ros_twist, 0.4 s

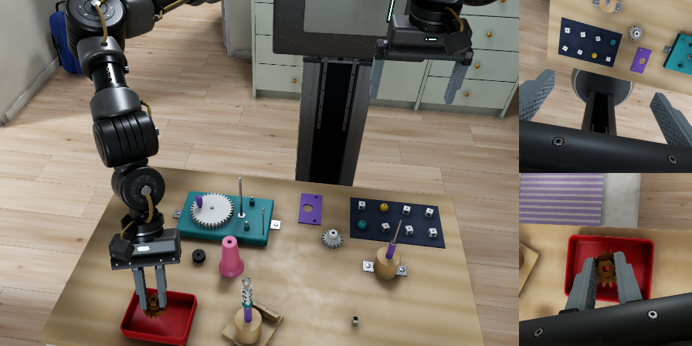R 715 -322 857, 49 12 -87, 25 -97 0, 21. L 450 84 1140, 0 0 -100, 0 -100 0, 110. Base. Camera 1091 -86 1554, -71 -9 -70, -12 99 0

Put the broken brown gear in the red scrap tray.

right_twist: {linear: {x: 0.001, y: 0.001, z: -0.087}, angular: {x: 0.00, y: 0.00, z: 0.00}}
right_gripper: {position: 0.011}
left_twist: {linear: {x: 0.000, y: 0.000, z: 0.000}, angular: {x: 0.00, y: 0.00, z: 0.00}}
left_gripper: {position: 0.110}
cmd_vel: {linear: {x: 0.000, y: 0.000}, angular: {z: 0.000}}
